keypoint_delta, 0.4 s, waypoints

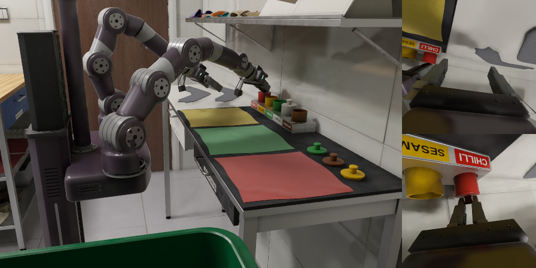R 264 267 1443, 58 54 61, -72 0 69, 18. L 52 273 1509, 72 58 39, -48 0 88, 94. Base. Camera 1208, 0 31 95, 100 0 0

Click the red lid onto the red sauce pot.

R501515501484506509510506484 L501500500499500500499500500 B500500500
